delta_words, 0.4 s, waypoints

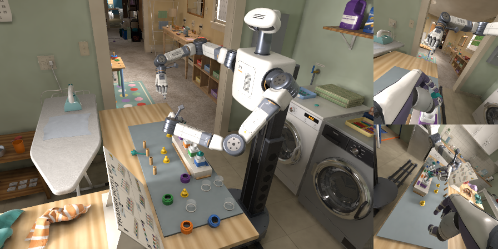R -121 639 1463, 0 100 1, 17 1 -98, 16, tips 15 25 124, 15 69 126, 7 44 74, -10 40 66, -21 39 59. L 1 684 1231, 61 51 61, 65 12 -75, 4, tips 15 -34 124, 16 -60 126, 6 -45 65, -10 -42 58, -21 -41 52. Base. Camera 866, 2 50 86, 100 -4 0

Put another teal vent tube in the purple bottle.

R right 0 close 1t500500500i500500500m500500500r500500500l500500500 L down 44 tipaway 0 close 4t499495498i501506498m500500500r500500500l500500500 B500499500
